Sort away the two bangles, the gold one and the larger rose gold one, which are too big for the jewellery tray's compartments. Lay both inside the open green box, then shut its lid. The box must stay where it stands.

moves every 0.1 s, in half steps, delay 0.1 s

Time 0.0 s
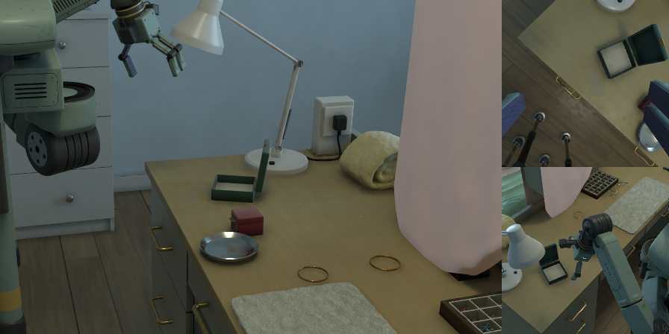C521 R452605672533593517585479451120e356598663

hold
R500504500
R500514500e500514500
R500526500e500528500
R500538500e500540500
R500548500e498546501
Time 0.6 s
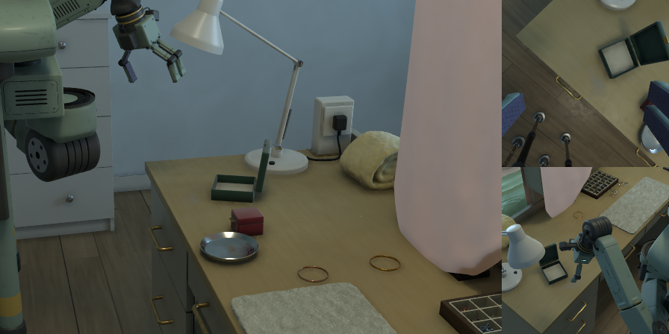C521 R452611672533593517585479451120e356603663

R500550500e497546499
R500546500e497544499
R500544500e500544500
R500544500e500544500
R500542500e500544500
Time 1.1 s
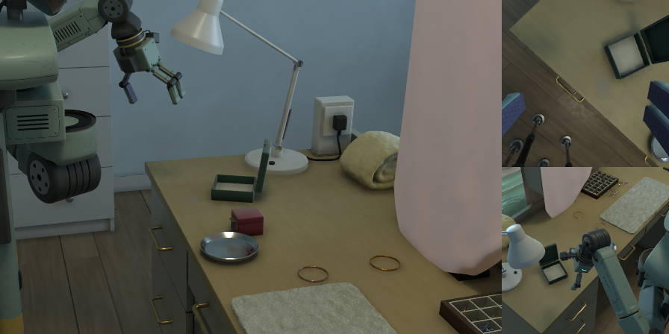C521 R452624672533593517585479451120e356615663

R500544500e500544500
R500542500e500542500
R500542500e500542500
R500540500e500542500
R500540500e500542500
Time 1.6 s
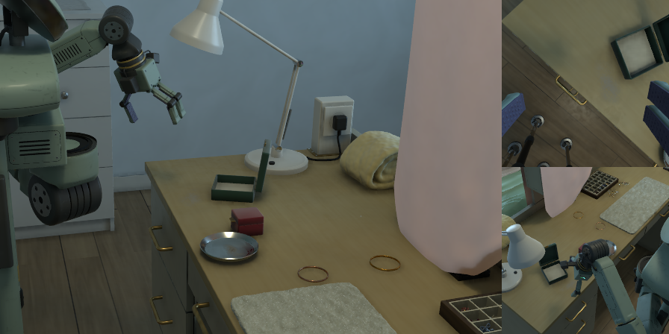C521 R452635672533593517585479451120e356627663

R500534500e503538501
R500522500e503526501
hold
hold
hold
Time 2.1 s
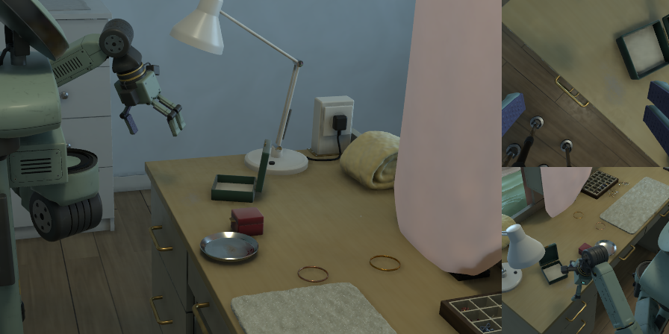C521 R452640672533593517585479451120e356633663

hold
hold
R507502492500504500500
R517504477501508497500
R533506460503516496500
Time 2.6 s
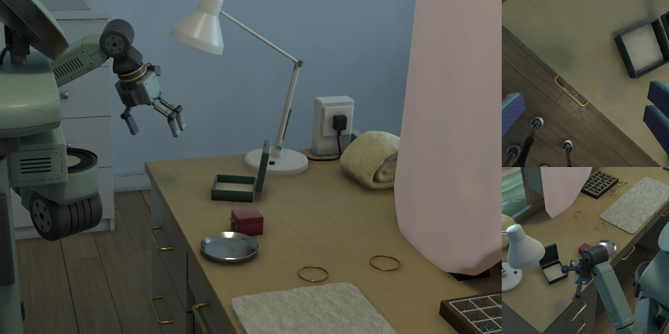C521 R454641670534592517583478449120e357633664

R545508445504524495500
R558512429505530493500
R566514418504534491500
R569514416505534493500
R569514416505534493500
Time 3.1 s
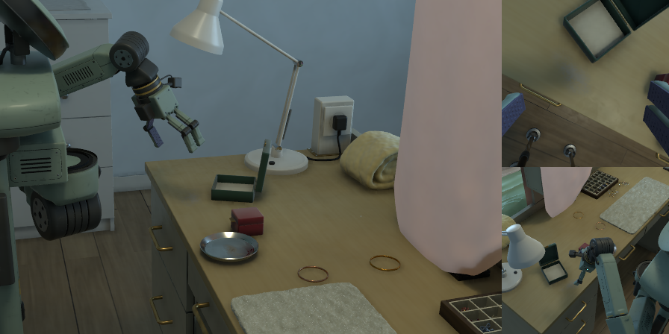C521 R470644651543590511565478427120e368630672

R569512416504536491500
R570512414504536491500
R570514414504536491500
R570514414504536491500
R569514416503536492500
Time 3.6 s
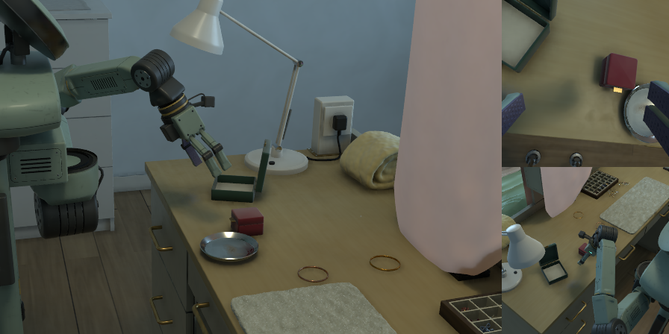C521 R489647628551586500537479409120e389624679

R568514415504536491500
R569512416503536489500
R567512417503536489500e610502508
R566514420504534491500e622518508
R565514421504532491490e613508495
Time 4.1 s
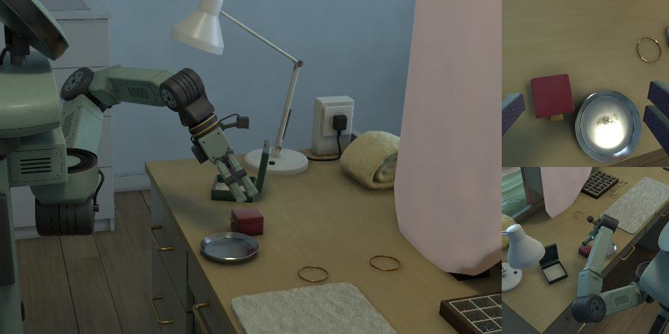C521 R507651606554583486503481402120e418621681

R562512425503528492500e608514491
R559512428503526492477e609526488
R556516435503522494500e593518483
R552514436503520494473
R548514441502518495500
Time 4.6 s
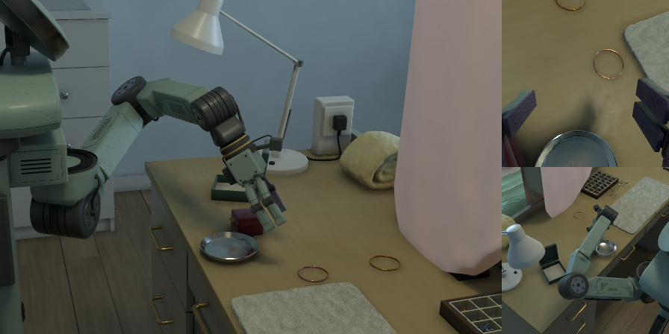C521 R523655587554581477480485403094e444624677

R549514443502518495477
R545514447502516495500
R539510455502514495500
R529508469501510497500
R518504482501506497500
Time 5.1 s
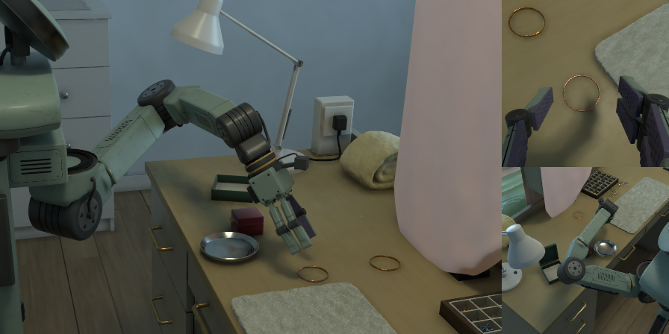C521 R533658574553580471466488407071e458623670

R509502491
hold
hold
hold
R504512500
R509526500
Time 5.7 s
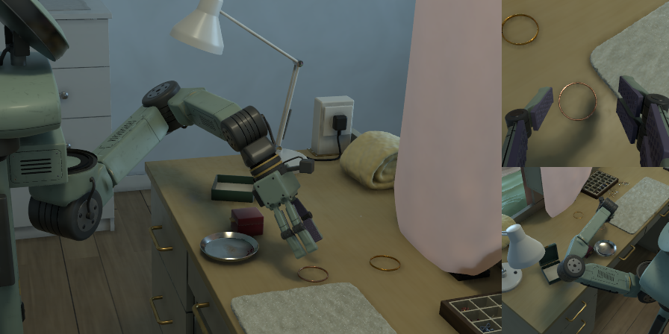C521 R535658573553579470465489407071e459624669

R513542500
R516548501
R512542501
R506532499
R502520499
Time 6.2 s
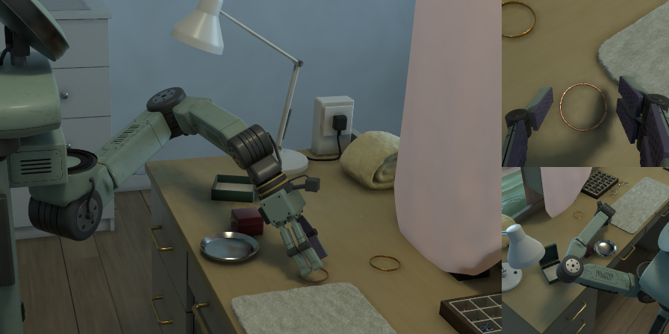C521 R538669573553579470465488407071e462628670

R501514502
hold
hold
hold
R500500500498500501493
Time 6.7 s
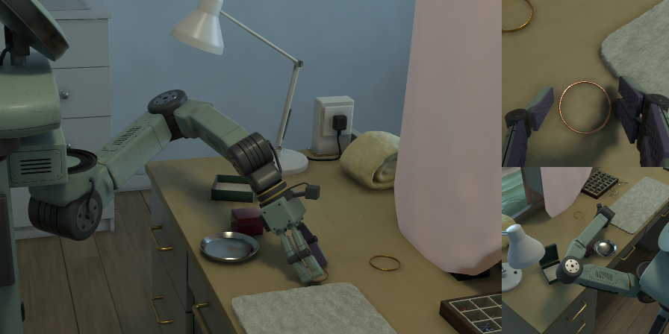C521 R538671573554579470465489407071e462629670

R500500500498500501484
R500500500
hold
hold
R500500500
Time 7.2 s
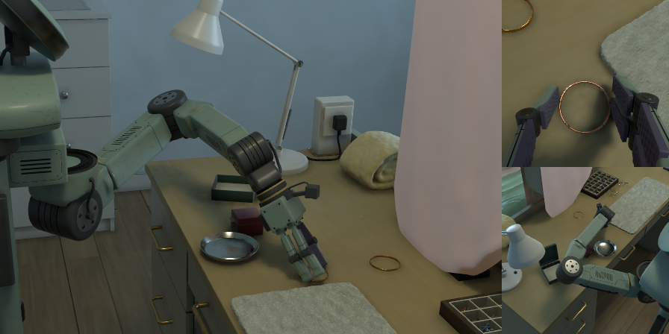C521 R538671573554579470465488407058e461629670

R498492501
R497480504
R496460509
R493444513500498500500
R487438523500494500500
R479444533501490502500e472482510
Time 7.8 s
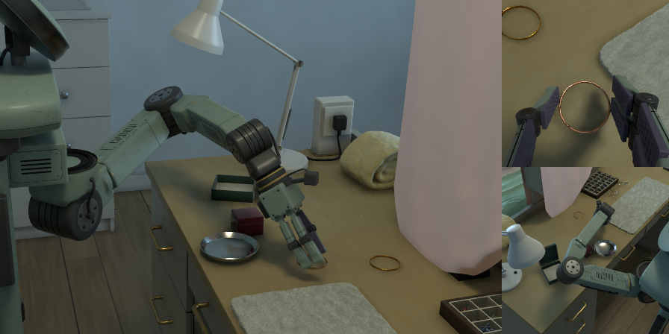C521 R537661575554579470466488407058e457625671

R471458549501482502500e470504520
R463476562500474500500e460514528
R456490575500468500500e440506532
R451494584501464502500
R450498585501462502500
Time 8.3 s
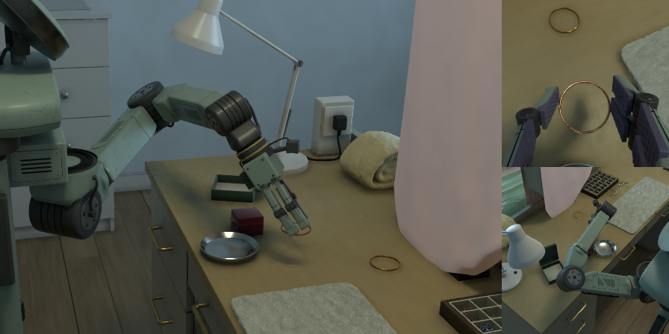C521 R527653591559579483488488402058e443625678

R450500585501462502500
R450500585501462502500
R450500585501462502500
R451500582501462502500
R449500583501464502500
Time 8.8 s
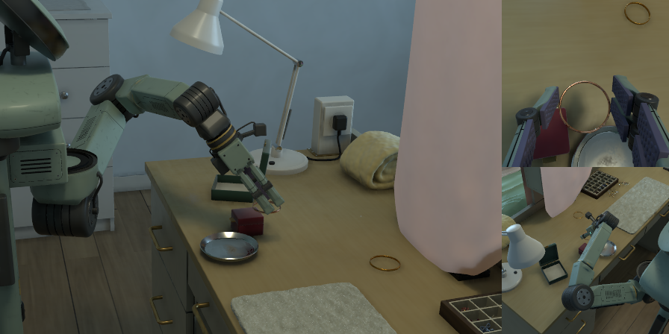C521 R513653614561579504522488403058e421624682

R450500585501464502500
R449500588501462502500
R448500586501460502500
R450500585500462500500e430512496
R455500582500466500500
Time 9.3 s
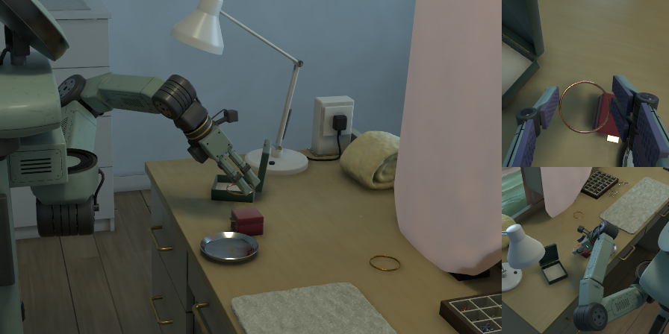C521 R499652637556579525554488417058e400627682

R462504579501470502500
R478510575501476502500
R492516572501484502500e461508491
R508520566500492500500e470512495
R515522560e482520500
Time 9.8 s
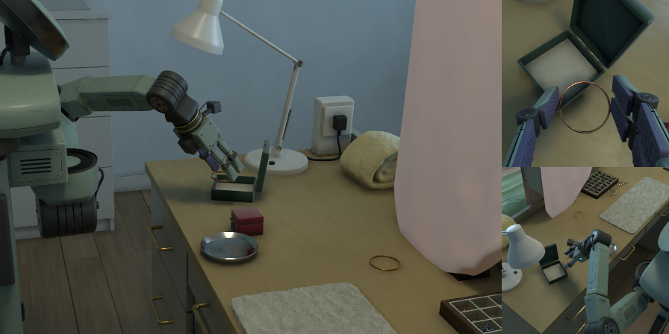C521 R492655657548580536571488430058e388630681

R519522553e493522504
R517518545e498522505
R512514532
R508510519
R503504510
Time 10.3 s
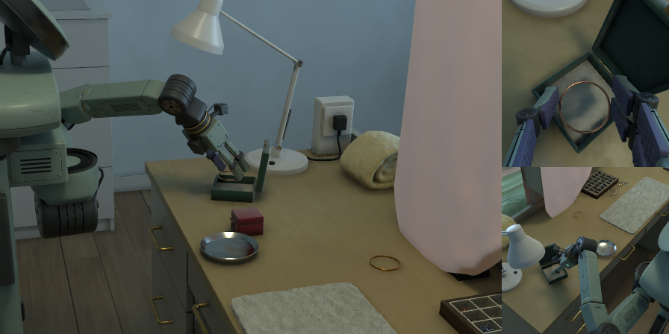C521 R496660669549580536571488430058e386636682

hold
hold
hold
R504504498
R508508498
R511516499
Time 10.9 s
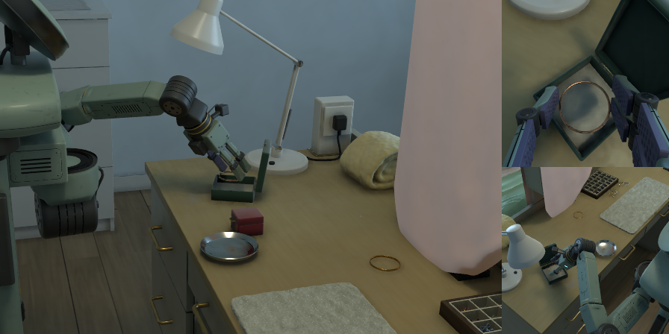C521 R497661670549580536571488430058e387636682

R509524500
R504528500
R502528499
R500522500
R498514501500500500510
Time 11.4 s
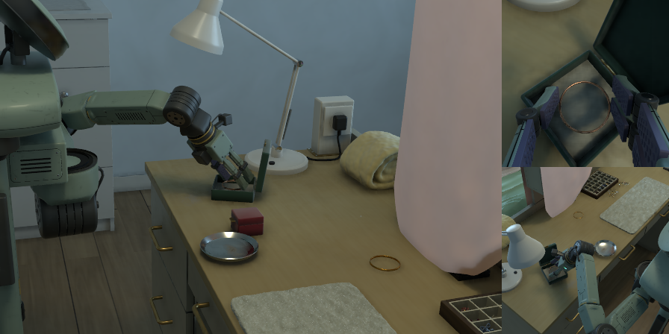C521 R498667670549580536571488430058e388638683

R498506501500500500505
R500502500
hold
hold
hold
R500494500
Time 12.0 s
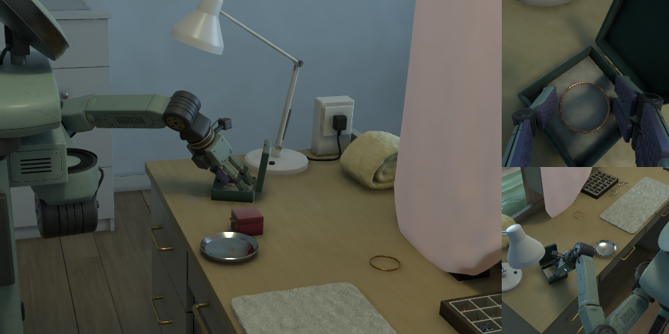C521 R498668670549580536571488430063e387639683

R500486500
R500476500
R499466498
R498458488
R496456475
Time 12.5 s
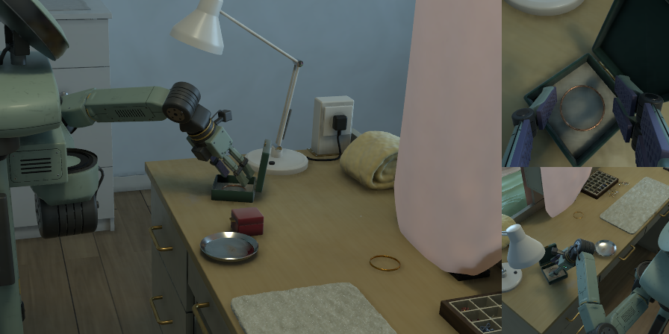C521 R498661669549580536571488430063e388635682

R492460455
R492466434
R503476419500504500500
R516484415500508500500
R540490418500514500500
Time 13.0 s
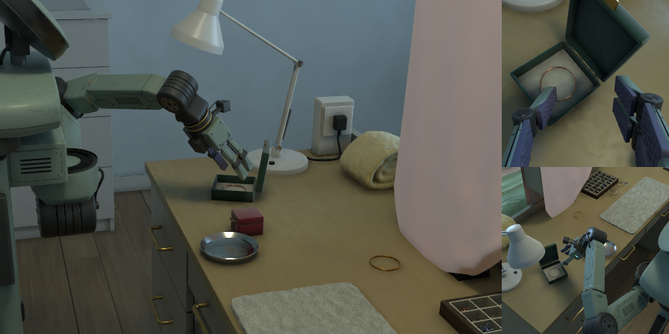C521 R498653651550579535569488429063e396625681

R563494422500520500503e592480504
R577500428499522498500e605498506
R582500432501524497503e616520509
R585500433501524497500e612520502
R586502432499526498500
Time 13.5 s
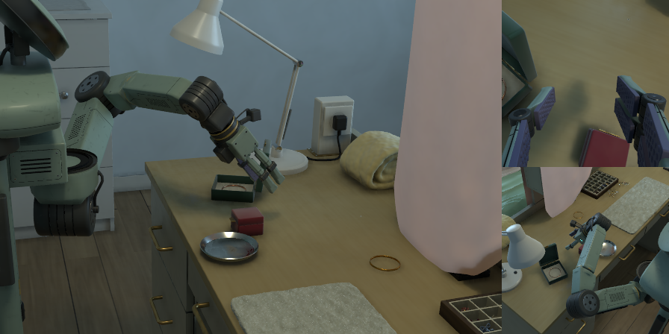C521 R519652631556579524553488416066e425624682

R585500433501524497500
R586498435500524496503
R586500432500526496500
R585500433500526496500
R586498432500526496500
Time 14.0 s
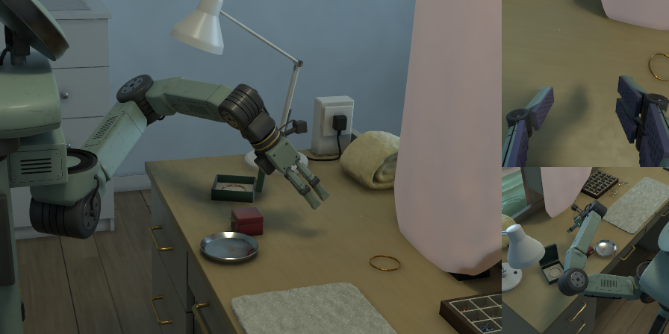C521 R542652613562578511532488406069e448623675

R586500435501524497503
R586500435501524497500
R585502433500524496500
R578510437500520496500
R570520443500516496500
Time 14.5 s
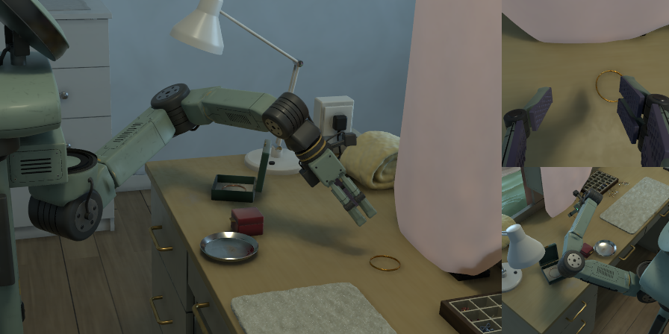C521 R565653595564577498512488401072e468625663

R553526454500510496500
R540528465499506498500
R526524477
R514516488
R506508495
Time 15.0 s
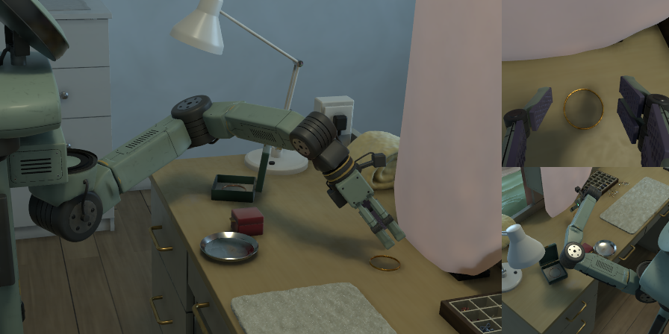C521 R574659587564576495506488401072e477628657

hold
hold
hold
R502510499
R502522499
R502538499
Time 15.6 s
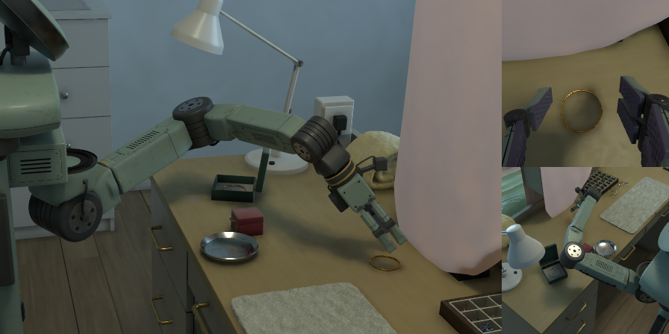C521 R575662586564576495506488401072e477629657

R500542500
R500538500
R500528500
R500516500
R500510500
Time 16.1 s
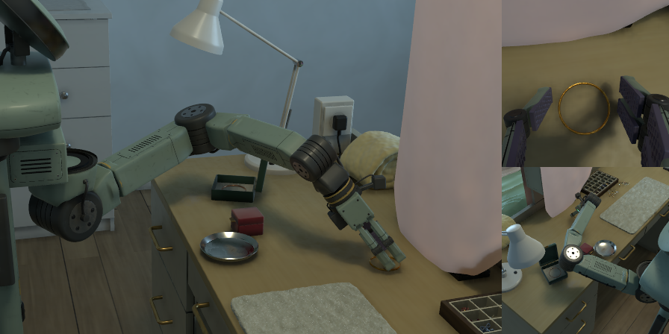C521 R575670586565576495506488401072e477633658

R500506500
hold
hold
R500500500500500500484
hold
hold
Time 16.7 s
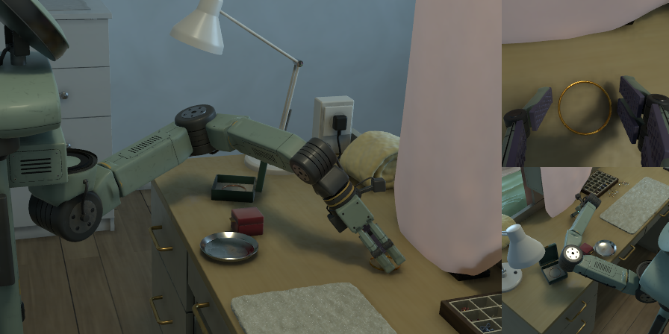C521 R575671586565576495506488401071e477633658

hold
hold
hold
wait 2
R498492501
R496480502
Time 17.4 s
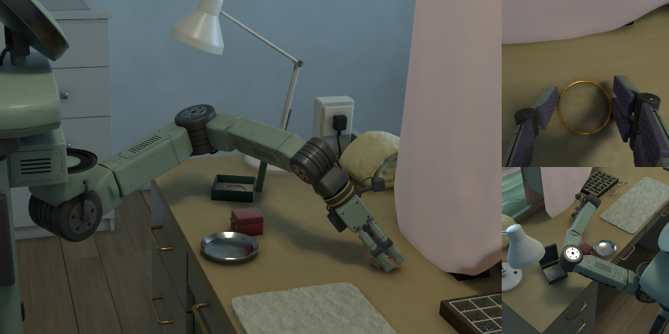C521 R575671586565576495506488401060e477633658

R494460505
R489444510
R478440518500498500500
R467444528500492500500
R450456542500486500500
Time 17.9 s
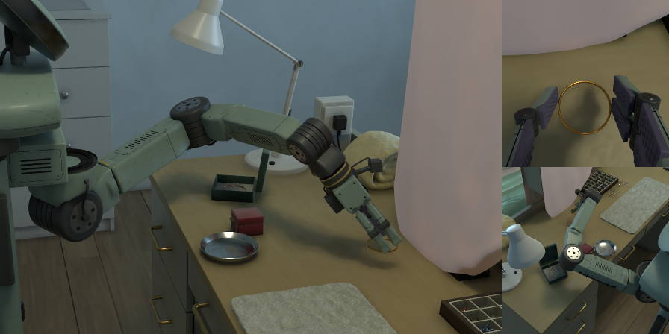C521 R571658589565576495508488401060e472627660

R437474553501482502500e453486536
R426488561501478502500e455514544
R422496566499476503500e452520546
R417500570499474503500e440510545
R419500570501476502500e432494538
